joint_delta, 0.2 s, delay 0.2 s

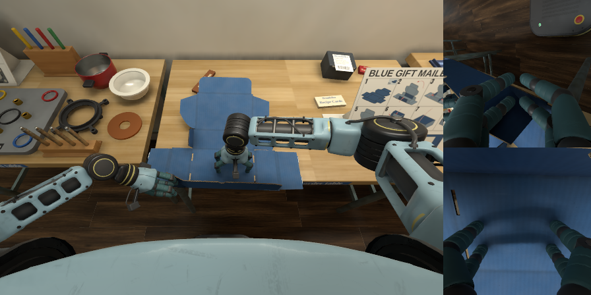R joints 63 24 -96 97 63 -77 -13, 390 -41 16, 0 0 -100, 0 100 0, 85, tips 19 -51 131, 19 50 131, -19 50 131, -19 -51 131. L joints -6 63 -32 118 86 -53 -70, 304 162 27, -3 -64 -76, 3 76 -64, 5, tips 18 11 131, 19 -11 131, -19 -10 131, -19 11 131. Torso joints 769. Base. Head 0 60. Camera 115 2 632, 49 -1 -87, -1 -100 0

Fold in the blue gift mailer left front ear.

R491496492488491510499499t500501500i500499501m500501500r500501500 L681344417402421355523501t500500500i500500500m500499500r500500500 T499 B500500500
